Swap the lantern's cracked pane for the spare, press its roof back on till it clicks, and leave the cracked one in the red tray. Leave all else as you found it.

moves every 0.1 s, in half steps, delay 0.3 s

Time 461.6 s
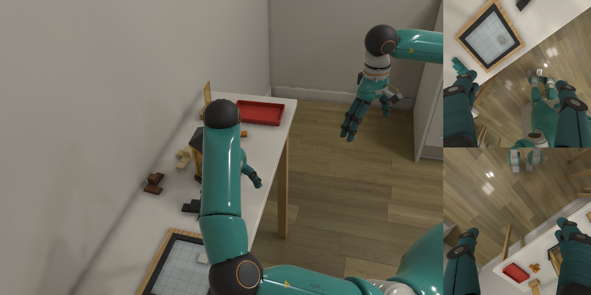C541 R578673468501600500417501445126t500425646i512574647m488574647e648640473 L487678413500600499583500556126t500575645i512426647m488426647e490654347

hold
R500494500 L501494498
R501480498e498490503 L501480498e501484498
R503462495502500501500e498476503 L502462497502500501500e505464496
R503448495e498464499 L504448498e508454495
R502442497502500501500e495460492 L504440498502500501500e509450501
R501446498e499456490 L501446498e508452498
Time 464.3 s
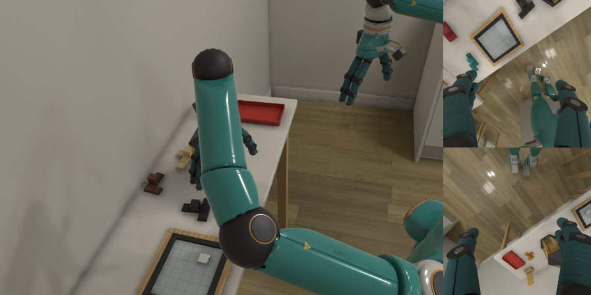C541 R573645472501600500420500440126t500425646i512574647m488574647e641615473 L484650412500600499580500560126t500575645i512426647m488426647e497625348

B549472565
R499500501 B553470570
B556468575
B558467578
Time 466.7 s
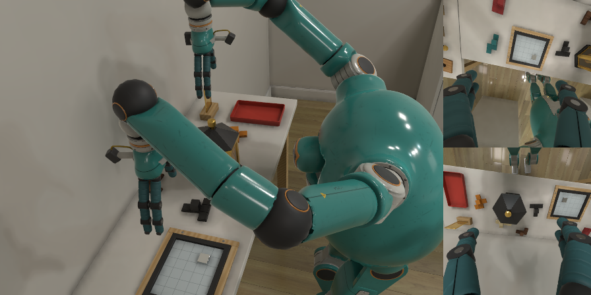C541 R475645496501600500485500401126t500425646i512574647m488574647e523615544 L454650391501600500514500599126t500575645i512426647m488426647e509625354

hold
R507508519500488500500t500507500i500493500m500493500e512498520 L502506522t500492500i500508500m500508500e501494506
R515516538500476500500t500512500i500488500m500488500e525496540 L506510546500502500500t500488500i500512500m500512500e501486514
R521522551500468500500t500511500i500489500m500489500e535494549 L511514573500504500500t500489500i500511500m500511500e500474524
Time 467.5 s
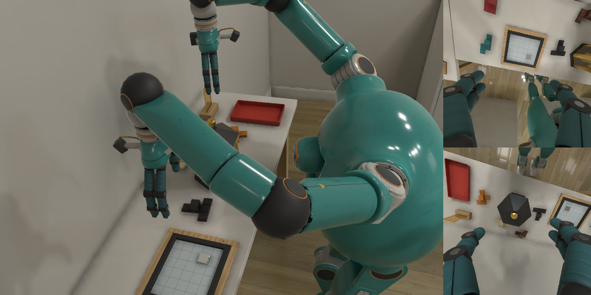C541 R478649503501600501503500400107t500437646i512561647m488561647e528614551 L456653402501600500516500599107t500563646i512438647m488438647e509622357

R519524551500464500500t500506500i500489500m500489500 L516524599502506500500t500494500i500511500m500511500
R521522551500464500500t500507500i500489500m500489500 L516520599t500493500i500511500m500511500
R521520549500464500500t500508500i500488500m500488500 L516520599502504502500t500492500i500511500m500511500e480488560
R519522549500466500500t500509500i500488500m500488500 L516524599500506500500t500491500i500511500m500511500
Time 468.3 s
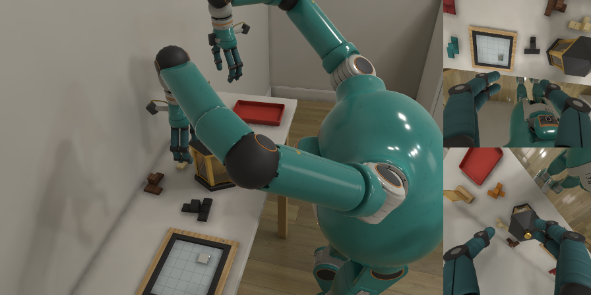C541 R488660527500600500557500418059t500456646i512532647m488532647e541624573 L463664447500600499524501597061t500544646i512466647m488466647e499618384

R519522549500464500500t500512500i500495500m500495500 L516522599500506500500t500488497i500512497m500512497e495502584
R519522549500464498500t500513500 L516524599t500496499i500502499m500502499
R521522551500464500500t500508498i500493498m500493498 L516524599502504502500i500497501m500497501
R521526551500464500500t500503500i500499500m500499500 L514526599502504502500t500502501
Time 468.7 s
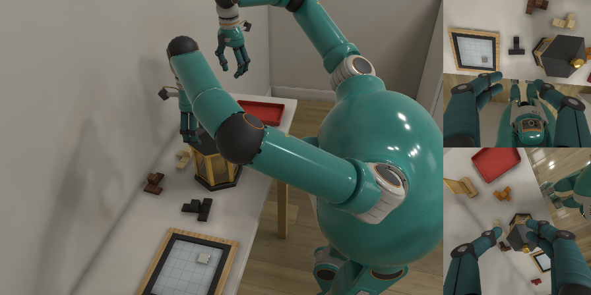C541 R493665537500600500577500436035t500470646i512522647m488522647e548629581 L466669468501600499527501596046t500535645i512471646m488471646e496619401

R521524551500464500500t500502500i500501500m500501500 L515522597500506500500
R520524553502464500500 L515522595500506500500
R520522553502466500500 L514522587i500499500m500499500
R518520545500470500500 L510516567502502502500
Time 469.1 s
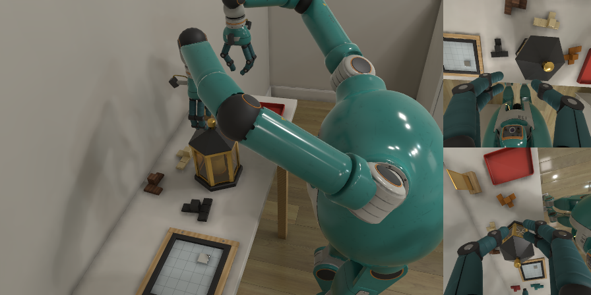C541 R497670548500600500591500459024t500477646i512519646m488519646e557634586 L470673490501600499530500595047t500533645i512469647m488469647e497623421

R517516536500476500500 L506510546
R509508519500486500500 L504504522
L501502506500502500500
R498500500
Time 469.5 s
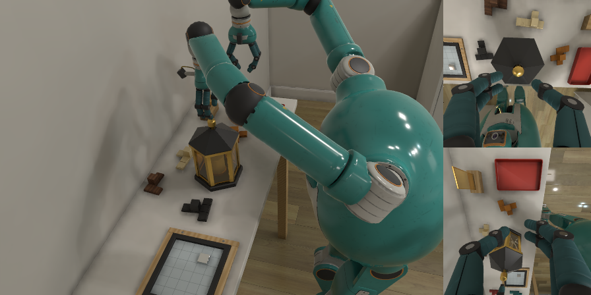C541 R501674557500600500598500478024t500479646i512520647m488520647e563637589 L472677504500600500532500595048t500533645i512468647m488468647e499627434

hold
L500502498t500497500i500503500m500503500
L497516494t500495499i500504499m500504499
L492532491t500498500i500502500m500502500
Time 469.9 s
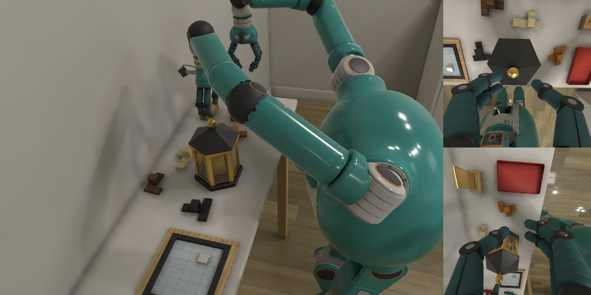C541 R502674559501600500598500482024t500479646i512520647m488520647e565638590 L472677505500600500533500594048t500533645i512468647m488468647e500628437

L492542491t500495499i500505499m500505499
L495542493t500497500i500504500m500504500
L497538496t500496500i500504500m500504500
L500530500t500497501i500504501m500504501
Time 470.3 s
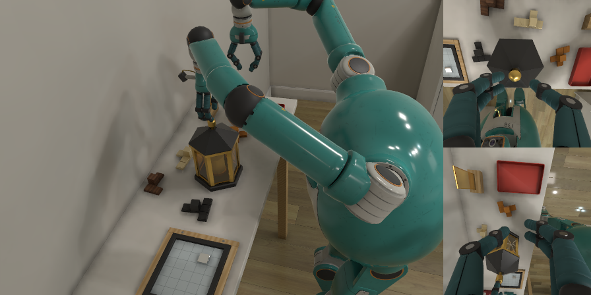C541 R502674559501600500598500482024t500479646i512520647m488520647e565638590 L471683504500600500533500594040t500529645i512472646m488472646e498630435

L500518500t500497501i500504501m500504501
Lt500496500i500505500m500505500
Lt500495500i500506500m500506500
Lt500495500i500506500m500506500
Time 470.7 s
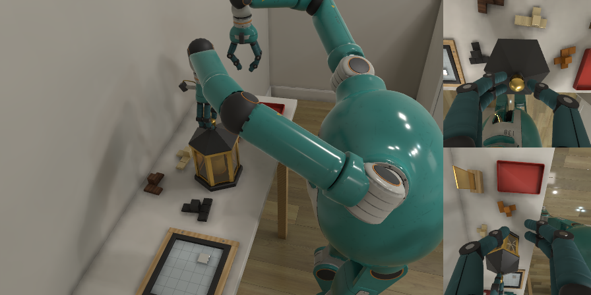C541 R502674559500600500598500482024t500479646i512520647m488520647e565638590 L471690504500600500533500594031t500525645i512477647m488477647e496633434

Lt500496500i500506500m500506500
Lt500501500i500506500m500506500
L500500500i500506500m500501500
Lt500499499i500501499m500502499
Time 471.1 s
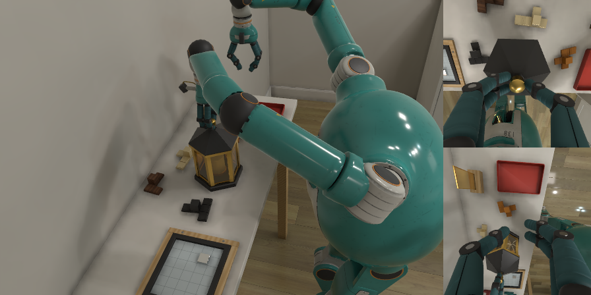C541 R502674559500600500598500482024t500479646i512520647m488520647e565638590 L471690504500600500533500594020t500520646i512483647m488483647e496633434

Lt500486495i500508496m500510496
Lt500476490i500515493m500517493
Lt500476490i500517493m500519492
Lt500478490
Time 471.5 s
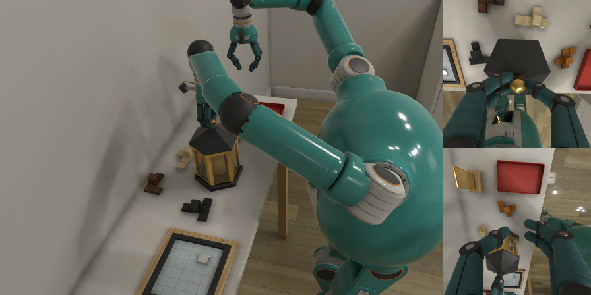C541 R502674559501600500598500482024t500479646i512520647m488520647e565638590 L471690503500600500533500594019t500521645i512486647m488484647e496633434

hold
L500492500
R499502496500498500500 L500484500
R493508483500488500500 L502470500t500477489i500517492m500520491
R486516468500476500500 L501464494t500479490i500516493m500519492
R483522460500470500500 L491464473t500477489i500517492m500520491e502478477
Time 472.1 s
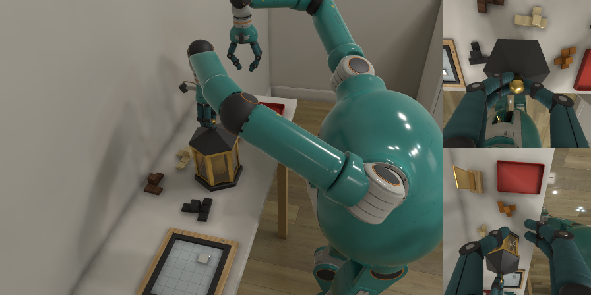C541 R502674559501600500598499482024t500479646i512520647m488520647e565638590 L471689504500600500533500594015t500518645i512487646m488485647e496632434

R480522457500468500500e472494489 L481470451t500474487i500519491m500523490e494476452
R480522455500466500500 L472484426t500472485i500522489m500525488e485478429
R480522455500464500500 L468496410t500470484i500523489m500526487
R482524456500466500500 L466500402500498500500t500471484
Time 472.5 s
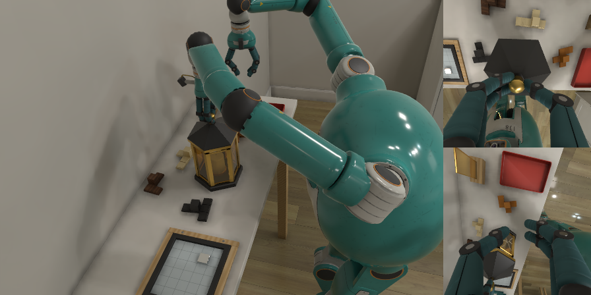C541 R499677553500600500600500497024t500479646i512520647m488520647e561638589 L470683502500600500533500594015t500518645i512487646m488485647e497629432

R480524457500466502500 L466502402
R480522457500466502500 L467500404500500500500
R482522456500466500500 L467500404
R482522456498466500500 L467500404
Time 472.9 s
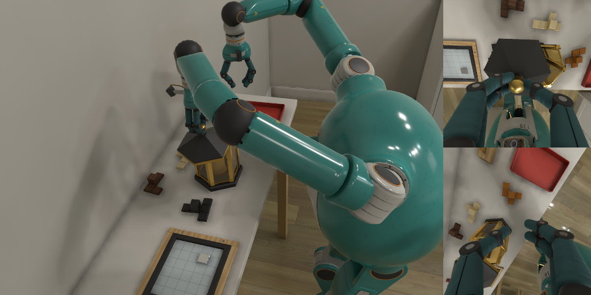C541 R494683543501600501597499525024t500479646i512520647m488520647e552637586 L463681481500600500532500595014t500517644i512488646m488485647e492626410

R480522455498466500500 L467500404
R477526451500466500500 L467500408e508502432
R476528447500468500500 L470500414e509502439
R477534439500476500500 L478500433e508504454
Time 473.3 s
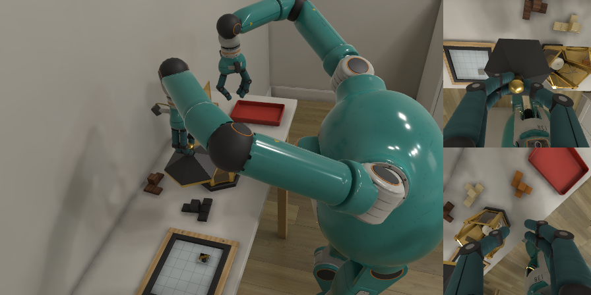C541 R490688533500600500587500549024t500479646i512520647m488520647e543638583 L456682460500600501532500595014t500517644i512488646m488485647e491627393

R476538435500484500500 L484500456e505504471
R480532445e458504467 L492498479e504500487
R487522464 L497500494
R495506483
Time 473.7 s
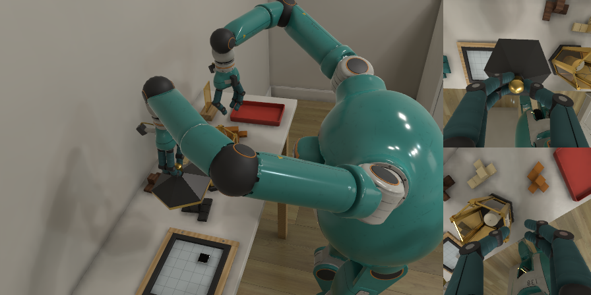C541 R485694521500600500575499566024t500479646i512520647m488520647e531640576 L450682444500600500533499595014t500517644i512488646m488485647e493628383

R501506496
hold
hold
R505520503
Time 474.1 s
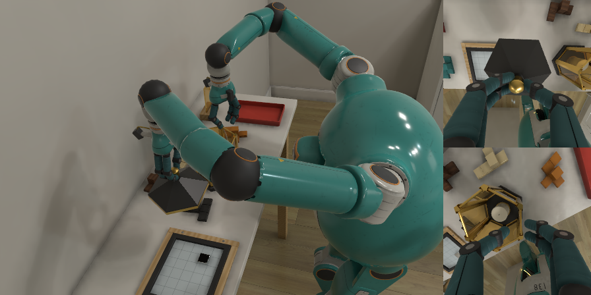C541 R482698514501600500574499568024t500479646i512520647m488520647e528640573 L449682442500600500533500595014t500517644i512488646m488485647e493628382

R507540507t500504499i500497499m500497499
R507548507t500502500i500498500m500498500
R505546505500502502500t500505498i500497499m500497499
R500542502t500502500i500498500m500498500
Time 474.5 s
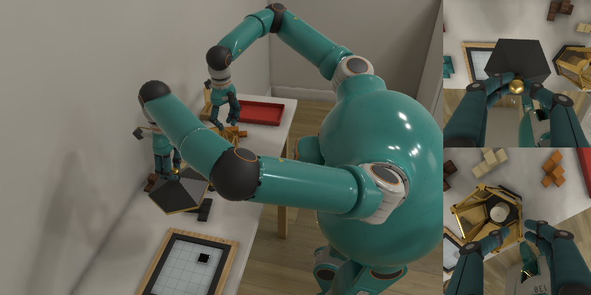C541 R483701514500600500574500568024t500479646i512520647m488520647e528641573 L449682442500600500533500595014t500517644i512488646m488485647e493628382

R500536500t500504501i500496501m500496501
R500522500i500497501m500497501
Rt500504500i500496500m500496500
Rt500505500i500494500m500494500
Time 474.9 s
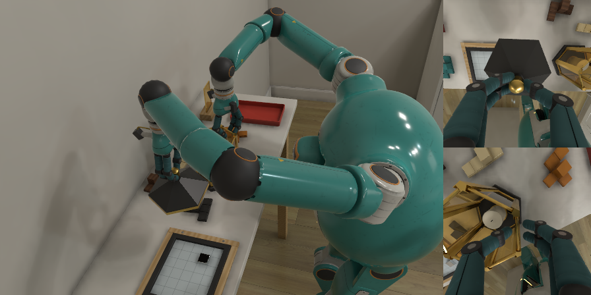C541 R484712515500600500574500567016t500484645i512516646m488516646e527646575 L449682442500600500533500595014t500517644i512488646m488485647e493628382

Rt500505500
Rt500505500i500495500m500495500
Rt500505500i500494500m500494500
Rt500501499i500496499m500496499
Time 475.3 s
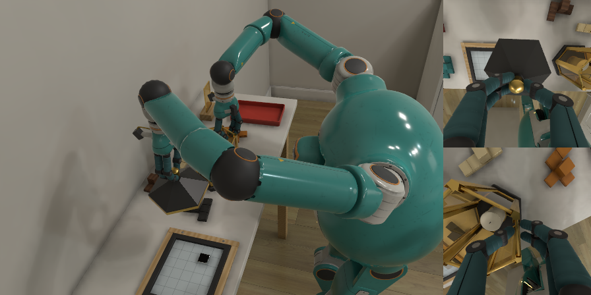C541 R484712515500600500574500567005t500489646i512511647m488511647e527647575 L449682442500600500533500595014t500517644i512488646m488485647e493628382

Rt500509496i500493497m500493497
Rt500516491i500488493m500488493
Rt500521488i500485492m500485492
R500496500
R500484500i500485493m500485493
R500466500
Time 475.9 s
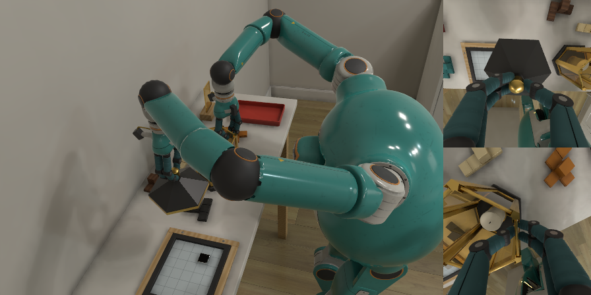C541 R484713515500600500574500567000t500492645i512508647m488508647e527647575 L449682442500600500532500595014t500517644i512488646m488485647e493628382

R502442500
R502424500 Lt500472485m500527486
R502410500e511458492
R502402500e510456488
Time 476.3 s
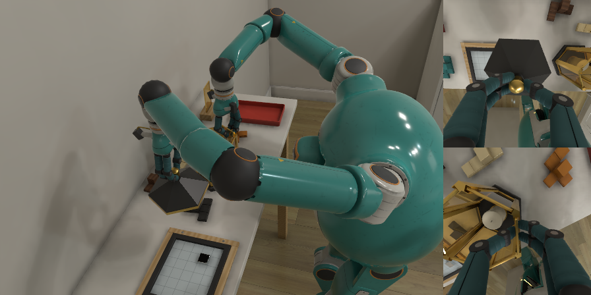C541 R484707515500600500574500567000t500492645i512508646m488508646e528644575 L449682442500600500533500595014t500517644i512488646m488485647e493628382

R502398500e510458486
R500398500500498500500
R503414508502492500500
R507428515504484501500 L500500500
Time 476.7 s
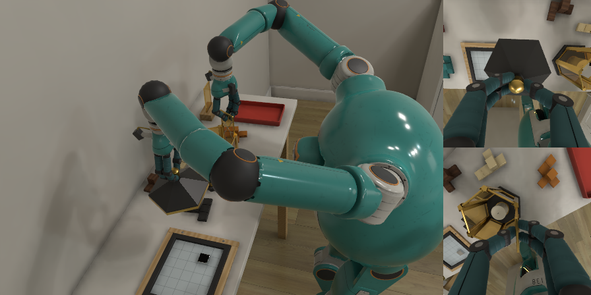C541 R484688515499600500574500567000t500492645i512508646m488508646e531635573 L449682442500600500532500595014t500517644i512488646m488485647e493628382

R509456527508474501500
R510482535511466502500
R511496539513464502500
R513500538513464502500
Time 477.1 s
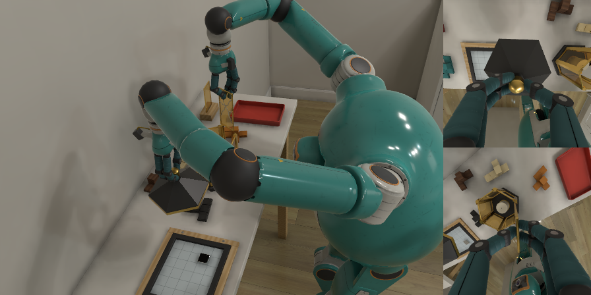C541 R485670518499600502568499573000t500493645i512508646m488508646e533630571 L449682442500600500532500595014t500517644i512488646m488485647e493628382

R513502538511464502500
R514506542511464504500
R514510544513464504500
R514514546513464502500
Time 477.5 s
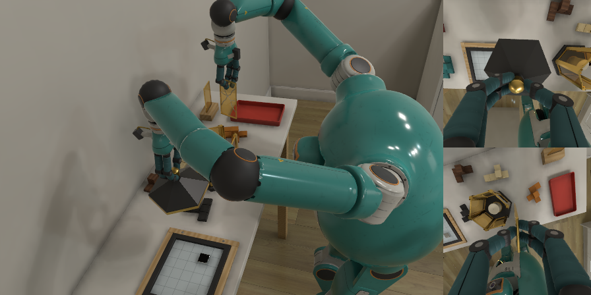C541 R487669525496600509549494587000t500493644i512508646m488508646e535631574 L449682442500600500532500595014t500517644i512488646m488485647e493628382

R515518548511464502500e540512529
R515522550511464502500e550508532
R517524550511464502500e550514532
R517526550511464502500e550518530
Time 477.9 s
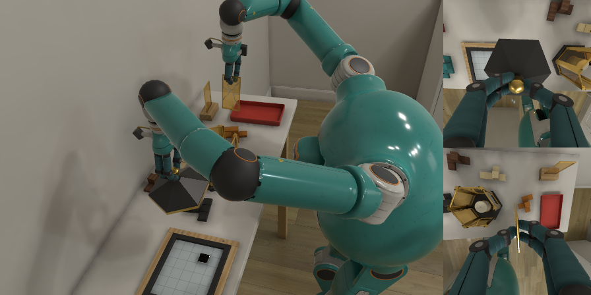C541 R490672536490598516521486597000t500493644i512508646m488508646e544634581 L449682442500600500533500595014t500517644i512488646m488485647e493628382

R515526552513464504500
R515524550513464504500
R517526550511464502500
R515524550511464502500
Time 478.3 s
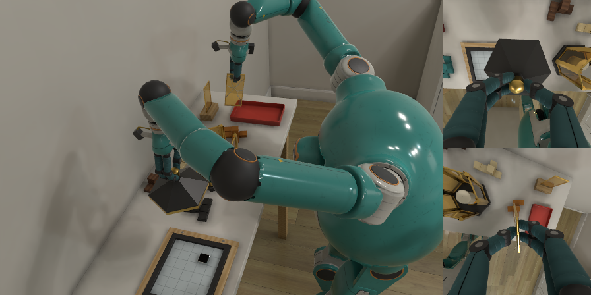C541 R494677547484596521495478597000t500493644i512508646m488508646e556637588 L449682442500600500532500595014t500517644i512488646m488485647e493628382

R515524550511464502500
R517526548513462504500
R517526548513462504500
R515524550511464502500
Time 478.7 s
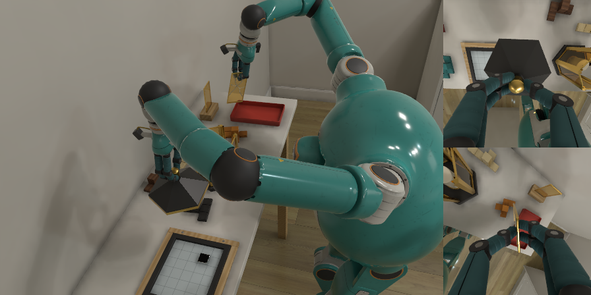C541 R497682556477595523473471592000t500493644i512508646m488508646e565640591 L449682442500600500532500595014t500517644i512488646m488485647e493628382

R515524552511464502500
R517526552511464504500t500518490i500484492m500484492
R517526552511464504500
R516526554513464502500
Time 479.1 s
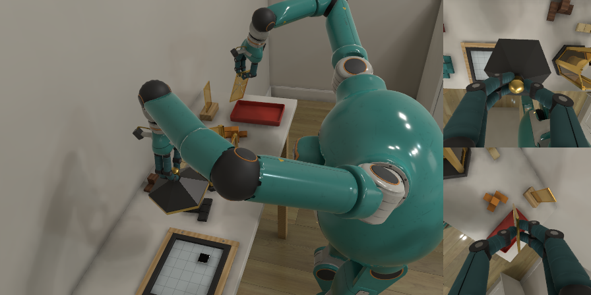C541 R500688568468592523447462576000t500493644i512508646m488508646e585642593 L449682442500600500533500595014t500517644i512488646m488485647e493628382

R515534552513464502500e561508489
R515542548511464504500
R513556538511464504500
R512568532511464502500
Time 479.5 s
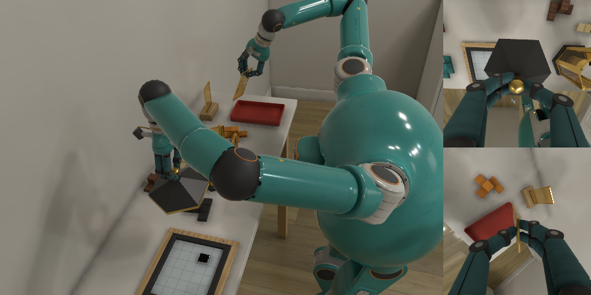C541 R503693578461590521432456558000t500493644i512508646m488508646e596643591 L449682442500600500533500595014t500517644i512488646m488485647e493628382

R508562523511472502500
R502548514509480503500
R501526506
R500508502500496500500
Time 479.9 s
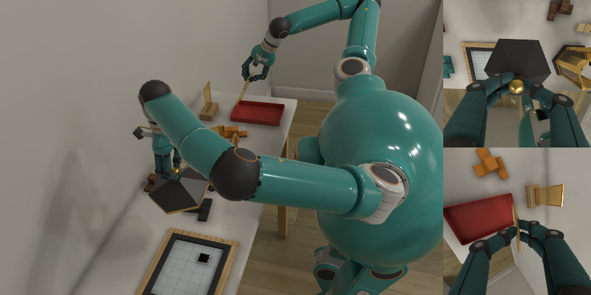C541 R506707587454587516419451532000t500493644i512508646m488508646e606643588 L449682442500600500532500595014t500517644i512488646m488485647e493628382

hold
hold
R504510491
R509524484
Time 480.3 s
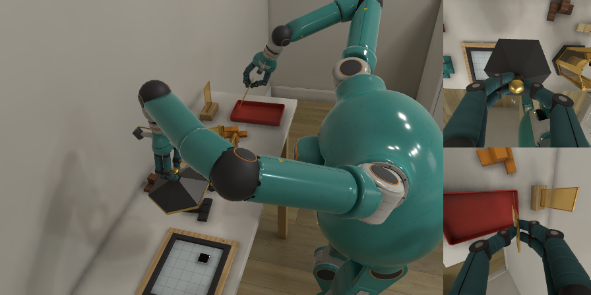C541 R507711588452586515417450525000t500493644i512508646m488508646e607643588 L449682442500600500532500595014t500517644i512488646m488485647e493628382

R512538488
R515542493e502506502
R523540492
R531534490t500514493i500488494m500488494
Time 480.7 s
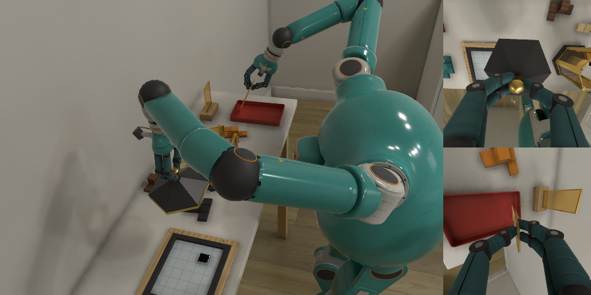C541 R508715586452587515417450525000t500493644i512508646m488508646e606643588 L449682442500600500532500595014t500517644i512488646m488485647e493628382

R535536492t500505498i500496499m500496499
R529536493500500498500t500500499i500502500m500501500
R517538495499500492500t500499499i500503500m500503500
R508540499496500487500t500503498i500501500m500501500
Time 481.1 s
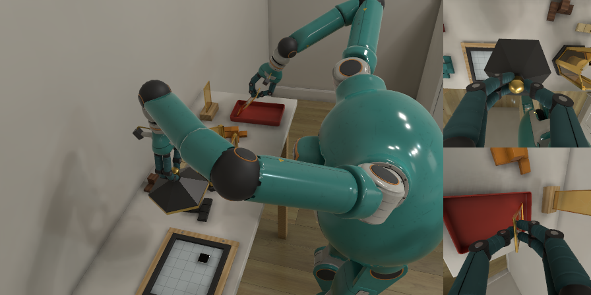C541 R513723585452586515417449525000t500491645i512507646m488507646e609643587 L449682442500600500533500595014t500517644i512488646m488485647e493628382

R504542499495500483500t500502499i500502501m500501501
R504538499495500483500t500497499i500507501m500506501
R508534499495500481500t500489498i500516500m500515500
R512528498494500479500t500486497i500519499m500518498
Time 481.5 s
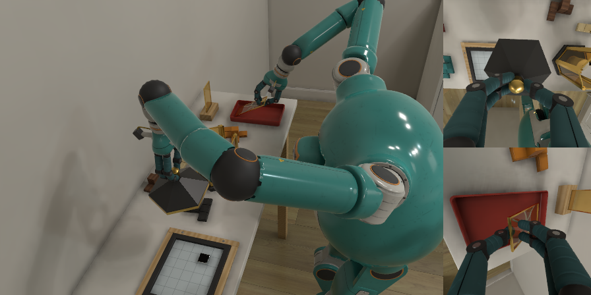C541 R517731584457589513414455526007t500486646i512510646m488511646e605643589 L449682442500600500532500595014t500517644i512488646m488485647e493628382

R517516495494500479500t500486498i500514499m500516498
R521508492495500483500t500494500i500504500m500505500
R515504495496500489500t500501501m500499501 Lt500472486i500523488m500528485
Ri500497501
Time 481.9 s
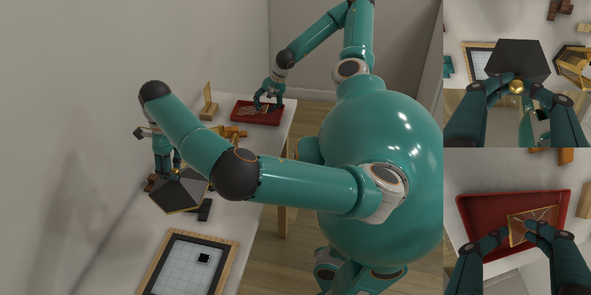C541 R519738583470595509409469527037t500473645i512527646m488526646e599644591 L449682442500600500532500595014t500517644i512488646m488485647e493628382

hold
Ri500499500
R500496500m500499500
R498476500
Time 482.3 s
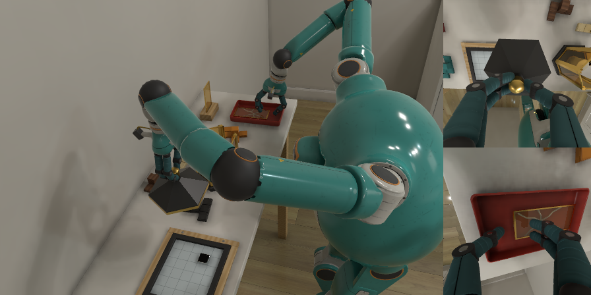C541 R522739582477597507407476528039t500471645i512527647m488528647e598644591 L449682442500600500533500595014t500518644i512488646m488485646e493628382

R494454501t500504500i500496500m500496500
R480434504500500498500i500495500m500495500
R463424509499502496500t500505500i500495500m500495500
R439428513496502491500t500504500i500496500m500495500
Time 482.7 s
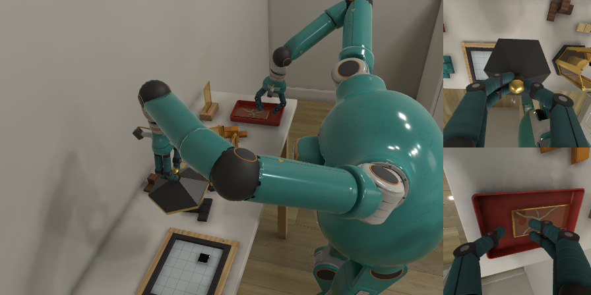C541 R521734582477597507407476528037t500472645i512526647m488526647e600644590 L449682442500600500532500595014t500518644i512488646m488485646e493628382

R422438516496502487500t500505499i500496499m500496499
R413444516496504487500t500502500i500498500m500498500
R413444516496504487500t500505499i500496499m500496499
R414442517496504487500t500499500i500501500m500501500
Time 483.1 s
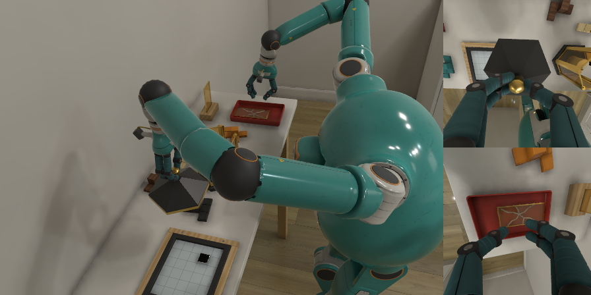C541 R510719585483598505406482530025t500478645i512521646m488520646e591645593 L449682442500600500532500595014t500518644i512488646m488485646e493628382

R414444517498504486500t500499501i500501501m500501501e391498493
R412450518498502486500
R408456519498502488500
R410480520499502492500 L500504500500500500500
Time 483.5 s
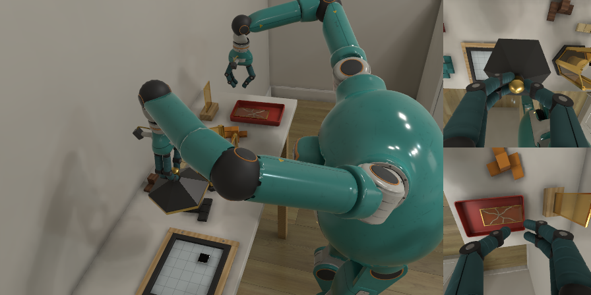C541 R494708589492600502406492533022t500480645i512519646m488519646e575646594 L449682442500600500532500595014t500518645i512488646m488485646e493628382

R412494520500502498500
R432502516
R453504510
R477502506
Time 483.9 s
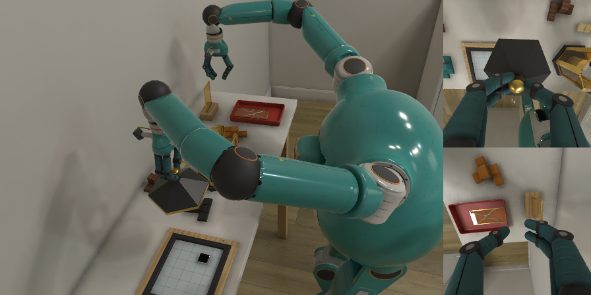C541 R472701593500600499406501534024t500479646i512520647m488520647e546647587 L449682442500600500533500595014t500518645i512488646m488485646e493627382

hold
R500500502
hold
R498504500t500501499i500498499m500498499
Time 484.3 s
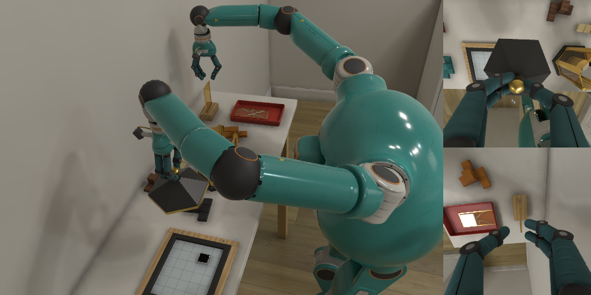C541 R466702595500600500406500534024t500479646i512520647m488520647e539649584 L449682442500600500533500595014t500518645i512488646m488485646e493627382

R493520497500496500500t500505499i500496499m500496499
R489536496502494500500t500501500i500499500m500499500
R489546496502496500500t500503499i500497499m500497499
R493546497500496500500t500503500i500496500m500496500e494510501
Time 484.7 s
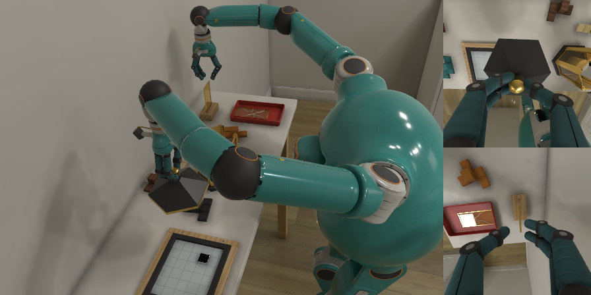C541 R465703594500600500406500533021t500480645i512519646m488519646e539649584 L449682442500600500533500595014t500518645i512488646m488485646e493627382

R498544498t500504500i500495500m500495500
R500536500t500503501
R498518500t500504500i500496500m500496500
Rt500504500i500495500m500495500
